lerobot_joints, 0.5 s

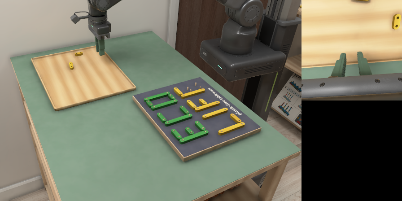R joints 2 52 66 0 62 -7, 663 -85 67, 0 0 -100, 9 -100 0, 24. Torso joints 470. Base. Camera 932 1029 654, -33 -74 -59, -92 39 3
{"j1.pos": 1.9, "j2.pos": 52.2, "j3.pos": 65.6, "j4.pos": -0.1, "j5.pos": 62.3, "j6.pos": -7.1, "grip.pos": 22, "t1.pos": 470.2, "forward.pos": 0.0, "left.pos": 0.0, "turn_left.pos": 0.0}

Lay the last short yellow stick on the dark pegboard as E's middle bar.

{"j1.pos": 10.0, "j2.pos": 62.8, "j3.pos": 45.4, "j4.pos": -0.3, "j5.pos": 71.6, "j6.pos": -15.2, "grip.pos": 22, "t1.pos": 470.3, "forward.pos": -0.1, "left.pos": 0.0, "turn_left.pos": 0.0}
